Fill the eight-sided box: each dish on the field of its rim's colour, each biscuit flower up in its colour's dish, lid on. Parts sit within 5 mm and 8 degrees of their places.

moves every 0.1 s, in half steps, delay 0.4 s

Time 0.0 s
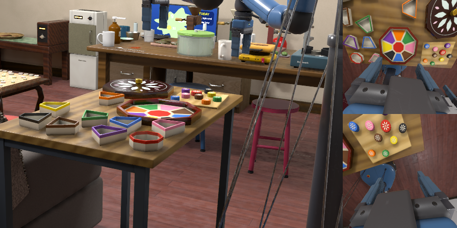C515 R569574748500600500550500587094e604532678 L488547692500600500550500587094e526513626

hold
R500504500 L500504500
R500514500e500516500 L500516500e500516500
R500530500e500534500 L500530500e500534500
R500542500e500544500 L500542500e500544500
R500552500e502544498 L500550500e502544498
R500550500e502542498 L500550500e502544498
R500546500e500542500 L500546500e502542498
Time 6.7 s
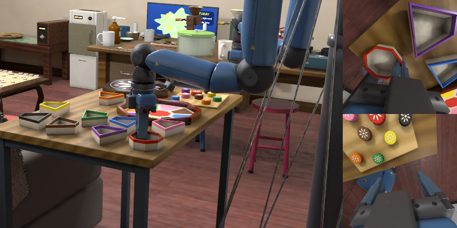C515 R569602748500600500550500587094e604560678 L484617611500600500462500593003e556560576

L500458504
L501438512
L504436538
L507446566
L506466594500498500500
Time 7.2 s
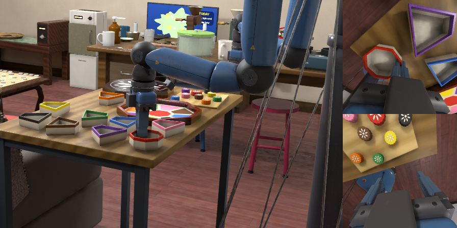C515 R569602748500600500550500587094e604560678 L484614611500600500462500593003e556560576

L508484612
L509496622
L510498624
L510498624500498500500
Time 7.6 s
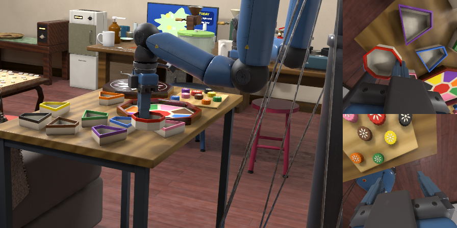C515 R569602748500600500550500587094e604560678 L485601622500600500462500593003e549560580

L512498623
L512500623
L510500624502498500500
L509498622
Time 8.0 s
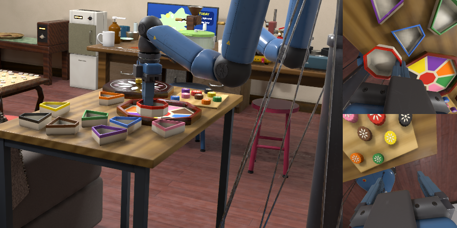C515 R569602748500600500550500587094e604560678 L487600648500600500461500592003e539558593

L509498618
L507498600500498500500
L504498576
L503498544
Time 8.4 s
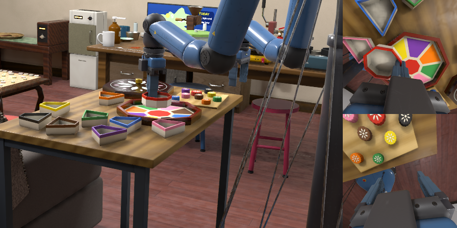C515 R569602748500600500550500587094e604560678 L489600675500600500460500592003e532551612

L500500518
L500506504
L500512500
L500514498
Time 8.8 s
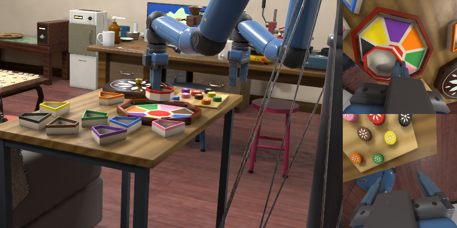C515 R569602749500600500550500587094e604560678 L491600695500600499459500591003e528543625

L500512498
L500506500
hold
hold
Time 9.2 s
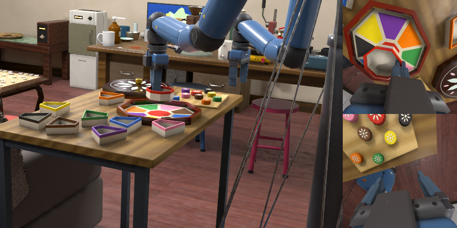C515 R569602748500600500550500587094e604560678 L491603696500600500459500591003e528542626

hold
hold
L500504498
L500512498
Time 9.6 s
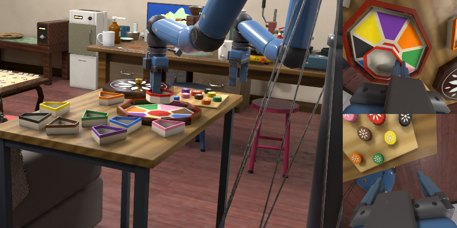C515 R569602748500600500550500587094e604560678 L491604696500600500459500591003e528542626

L500518498
L500518500
L500522500
L500524500
L502522500
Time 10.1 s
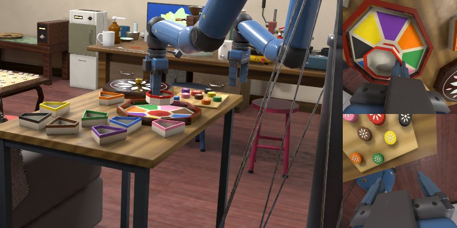C515 R569602748500600500550500587094e604560678 L491606696500600500459500591003e528542626

L500518500
L500514500
L500510500
L500506500
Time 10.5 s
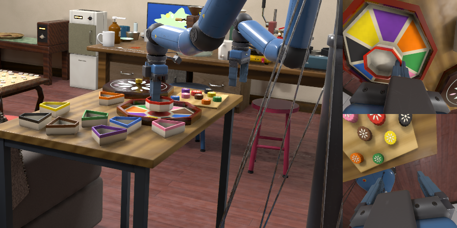C515 R569602748500600500550500587094e604560678 L491612696500600500459500591003e528542626

hold
hold
hold
hold
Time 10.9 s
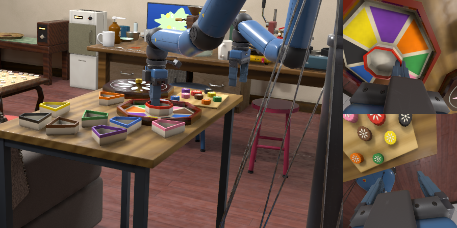C515 R569602748500600500550500587094e604560678 L491615696500600500459500591003e528541627

L502498498500500500513
hold
L500496500
L500494500
L500488500
L500480500
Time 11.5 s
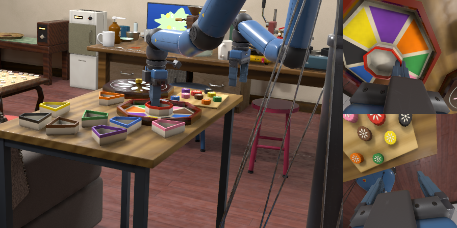C515 R569602748500600500550500587094e604560678 L491615696500600500459500591003e528542626

L500460498
L499446492
L493450471500498500500
L486464447500494498500
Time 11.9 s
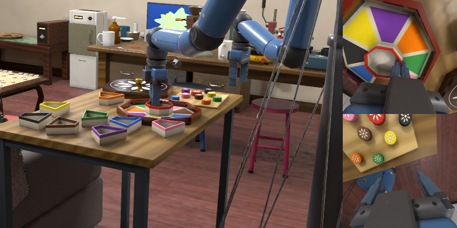C515 R569602748500600500550500587094e604560678 L491612696500600500459500591016e528542626

L477480418500490498500
L468494395500486500500
L465502383498486500500
L465502379498486500500
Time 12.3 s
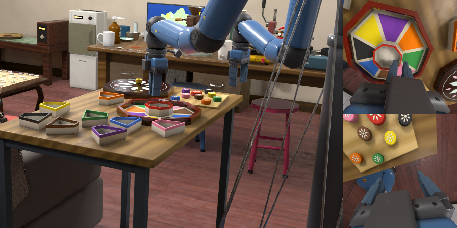C515 R569602749500600500550500587094e604560678 L490603692500600500458499591016e529546621

L465500379500484500500
L465500381500484500500
L465502381498486500500
L465502381498486500500
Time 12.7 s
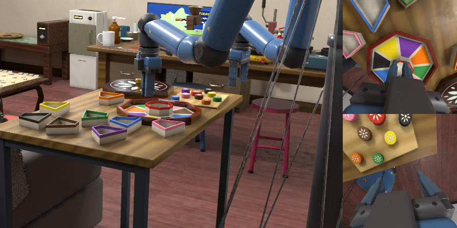C515 R569602748500600500550500587094e604560678 L483601669500600500449500586016e532554604

L465502379498484500500
L465502381498486500500
L465500383498486500500
L466500391498486500500
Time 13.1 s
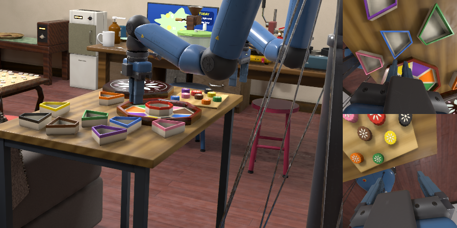C515 R569602748500600500550500587094e604560678 L475601643500600501440499580016e536558591

L475502414498490500500
L482506442498492500500
L489520469
L497532488
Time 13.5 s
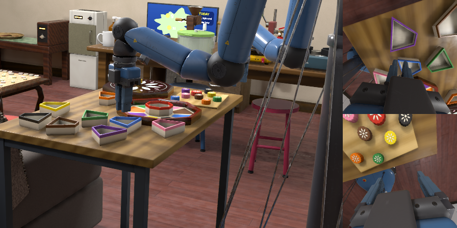C515 R569602748500600500550500587094e604560678 L467601615500600501430500572016e539559584

L500530498
L500522500
hold
L500502500
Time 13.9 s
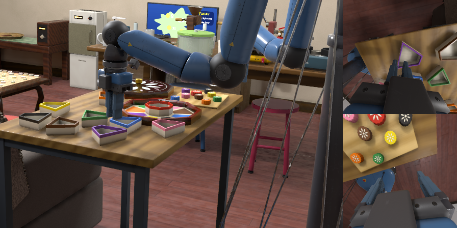C515 R569602748500600500550500587094e604560678 L464604607500600500428500569016e539559582

hold
hold
L500508500
L498518500
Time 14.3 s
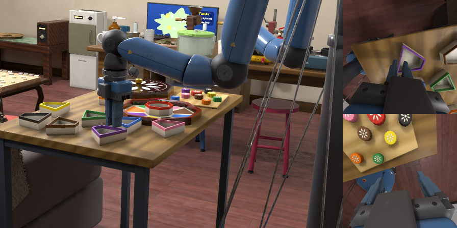C515 R569602748500600500550500587094e604560678 L464608606500600500428500569016e540559582

L500526500
L498528500
L500524500
L500514500
L502506500
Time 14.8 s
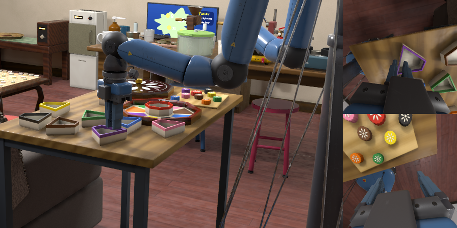C515 R569602748500600500550500587094e604560678 L464611606500600500428500569016e540559582

L500502500
hold
hold
L500498500500500500493
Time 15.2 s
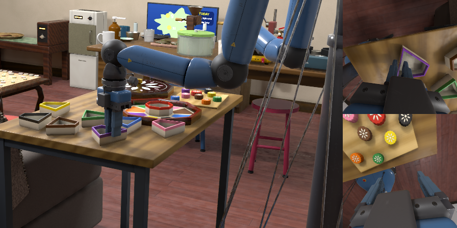C515 R569602748500600500550500587094e604560678 L464615606500600500428500569016e540559582

hold
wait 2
L500500500500500500495
L500500500500500500497
L500500500500500500497
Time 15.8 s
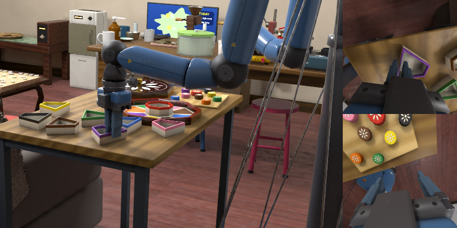C515 R569602748500600500550500587094e604560678 L464615607500600500428500569012e540559582

hold
L500498500
L500490500
L500478500
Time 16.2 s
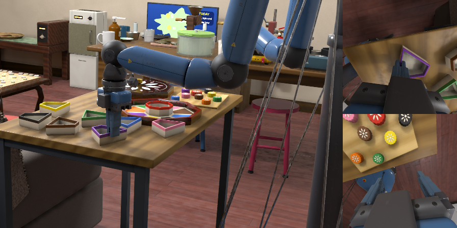C515 R569602748500600500550500587094e604560678 L464615607500600500428500569003e540559582

L500458502502504500500
L501440510502508500500
L501436530500524500500
L504446552498544500500
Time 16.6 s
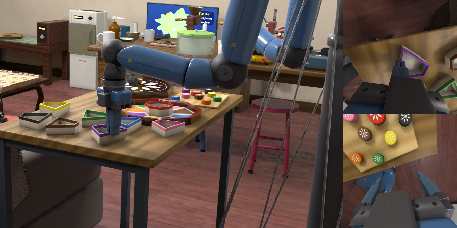C515 R569602748500600500550500587094e604560678 L464613607500600500428500569003e540559582

L504466574500562500500
L504486590502574500500
L504496596500578500500
L507498598500580500500
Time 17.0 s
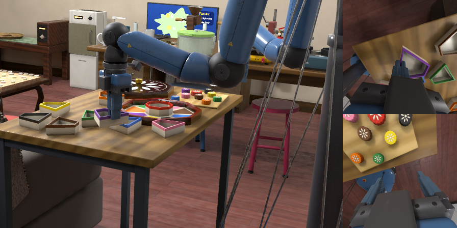C515 R569602748500600500550500587094e604560678 L464601613500600500442500582003e537559584

L507498598502580500500
L504498596502580500500
L504498596502580500500
L504498596502580500500
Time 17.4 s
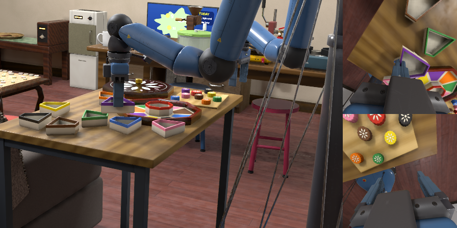C515 R569602748500600500550500587094e604560678 L465599634500600499497501600003e531557592

L506498596502580500500
L506498592502578500500
L505496578502566502500
L503496560500550502500
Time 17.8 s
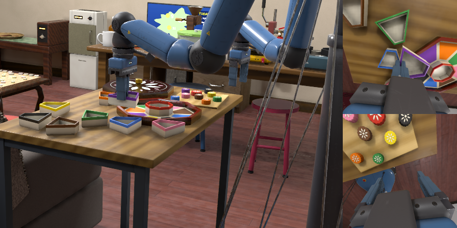C515 R569602748500600500550500587094e604560678 L466599655500600500556500583003e525552603

L502498534500530500500
L502500514502512500500
L500506502
L500512498500500500500
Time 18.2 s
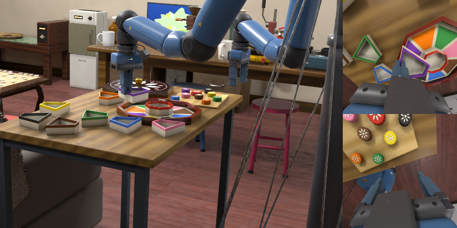C515 R569602749500600500550500587094e604560678 L468599673500600500590500543003e521547613

L500514498
L500510500
hold
L502502500
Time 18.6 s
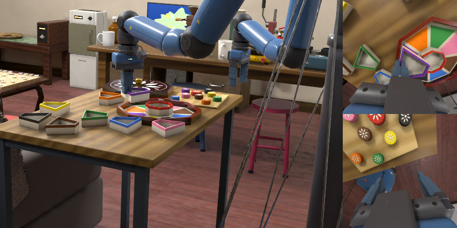C515 R569602748500600500550500587094e604560678 L468600674500600500591500541003e521546614

hold
hold
L500504500
L500512500
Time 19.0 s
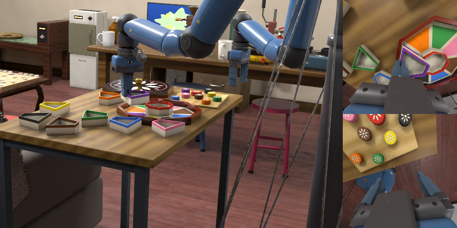C515 R569602748500600500550500587094e604560678 L467602674500600500591500541003e521546614

L500516500
L500518500
L502522500
L502524500
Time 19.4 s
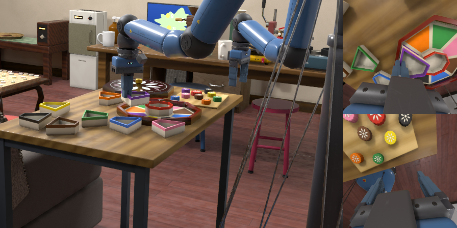C515 R569602748500600500550500587094e604560678 L468604674500600500591500541003e521546614

L502524500
L500518500
L500514500
L500510500
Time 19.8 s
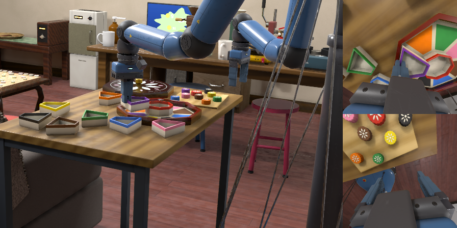C515 R569602748500600500550500587094e604560678 L468609674500600500591500541003e521546614

L500506500
L500502500
hold
hold
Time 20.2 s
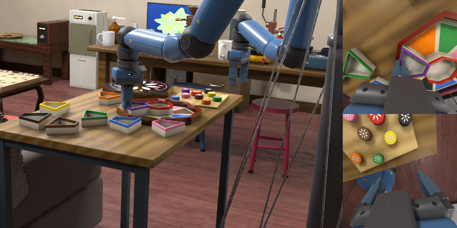C515 R569602748500600500550500587094e604560678 L468613674500600500591500541003e521546615

L500498500500500500513
hold
L502496500
L502494498
L500490498
L500482498
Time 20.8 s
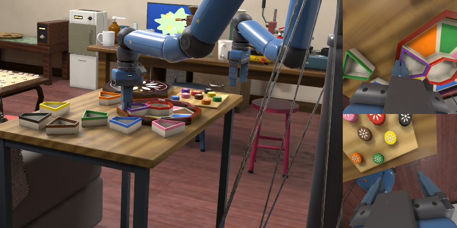C515 R569602748500600500550500587094e604560678 L468613674500600500591500541009e521546615

L502462496500502500500
L503448490500508500500
L508454467500522500500
L515470438500536498500
